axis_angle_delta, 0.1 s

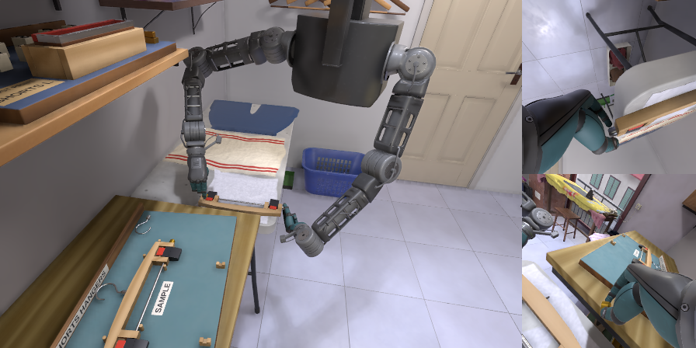R 472 -276 851, -3 6 -100, 81 58 1, 2, tips 15 35 124, 16 60 126, 7 44 63, -10 42 56. L 280 -39 747, -65 -70 31, 32 13 94, 12, tips 15 -28 125, 15 -66 125, 6 -44 74, -10 -40 66. Base. Camera 1095 288 1500, -73 -39 -56, -50 87 4

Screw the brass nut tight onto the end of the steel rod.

right position: -1.8 -2.9 -1.6; rotation: 0.76 0.54 -0.37 11.7; gripper: 0.0; thumb: 0.1 1.2 -0.4; index: 0.2 -1.2 -0.4; middle: 0.0 0.0 0.0; ring: 0.0 0.0 0.0
left position: 0.0 0.1 0.0; gripper: 1.2; thumb: 0.0 0.0 0.0; index: 0.0 0.1 0.0; middle: 0.0 0.0 0.0; ring: 0.0 0.0 0.0
base: 0.0 0.0 0.0
